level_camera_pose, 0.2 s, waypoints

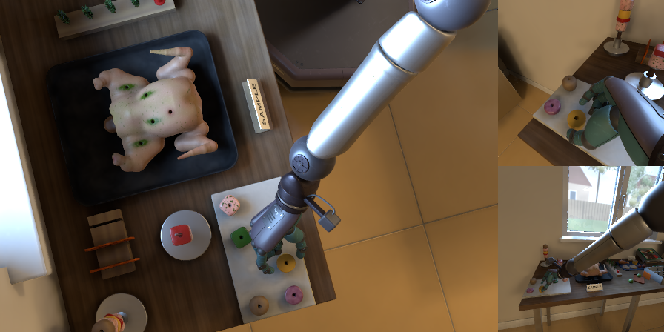R 70 1292 -46, 27 80 -53, -89 -1 -46, 30, tips 15 16 124, 15 78 125, 7 44 74, -10 40 66, -21 39 60. Camera 1333, 0 99 10, 100 0 0
R518823239527580447411499454030t500500500i500500500m500500500r500500500l500500500

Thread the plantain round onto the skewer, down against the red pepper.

R518826238i500501500l500501500
